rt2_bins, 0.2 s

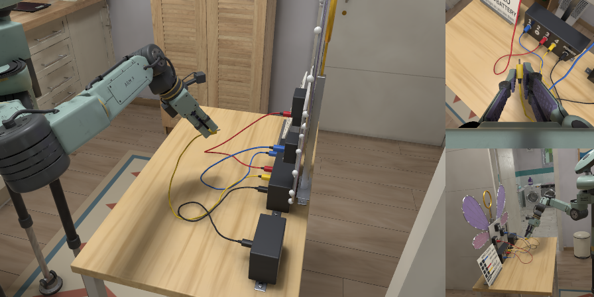R 575 302 172, 35 46 -81, 79 -62 0, 13. Base. Camera 1003 -451 675, -37 74 -55, 89 45 1

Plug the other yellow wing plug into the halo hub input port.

0 142 135 155 128 128 91 255 128 128 128
